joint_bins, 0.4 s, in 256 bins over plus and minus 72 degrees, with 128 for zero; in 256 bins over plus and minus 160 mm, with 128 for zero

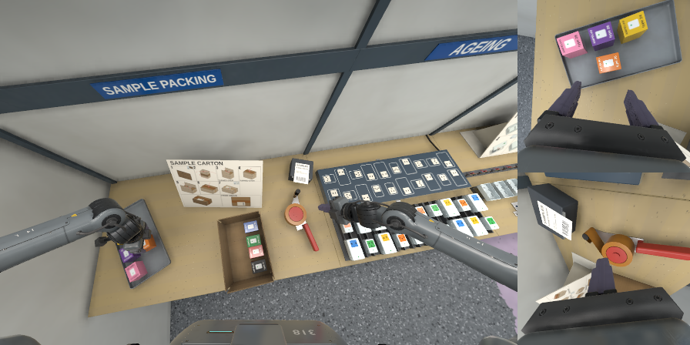R joints 37 75 -79 116 -28 -13 -6, 372 -276 983, 30 41 -86, -82 -34 -45, 0. L joints 78 77 -124 116 -65 -30 48, 241 476 974, -12 28 -95, 98 16 -7, 79. Torso joints 624. Base. Head 0 67. Camera 218 0 1733, 39 0 -92, 0 -100 0

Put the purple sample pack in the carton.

128 128 128 128 128 128 128 0 117 139 128 104 144 137 132 214 128 128 128 128 128 128
